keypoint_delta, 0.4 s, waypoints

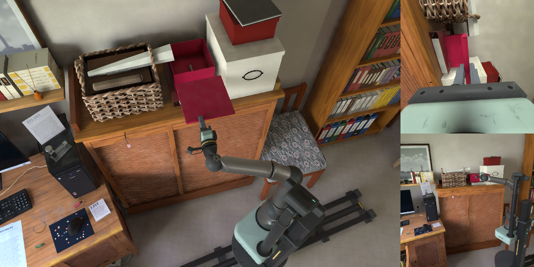R -16 1165 815, -25 -3 97, 1 -100 -3, 11. Base. Camera 2602, -1 84 54, 100 2 0

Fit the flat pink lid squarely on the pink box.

R463503643501488500500510500 B500500500
